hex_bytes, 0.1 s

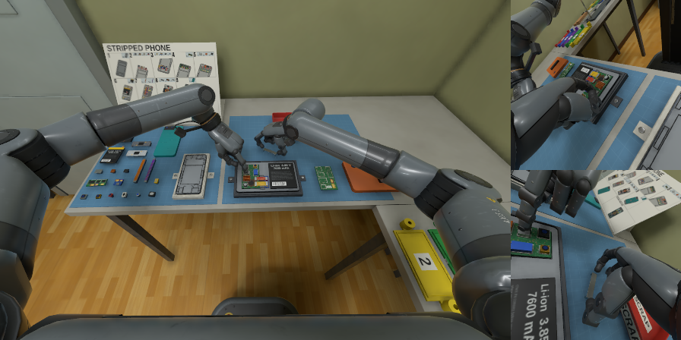R 58 524 515, 1 100 2, -80 0 60, 34, tips 17 11 111, 27 80 112, 6 44 68, -13 42 60. L -85 499 432, -3 100 2, -92 -3 38, 0, tips 35 -77 95, 30 -110 121, 6 -40 65, -13 -38 59. Base. Head 0 52. Camera 1339, 0 78 62, 100 0 0

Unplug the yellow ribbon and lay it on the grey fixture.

8078067FC800800800A688008008008008008008007FF80D8017FB80D800800800800800800FFF800800800800800800800800800800800800800800800800800
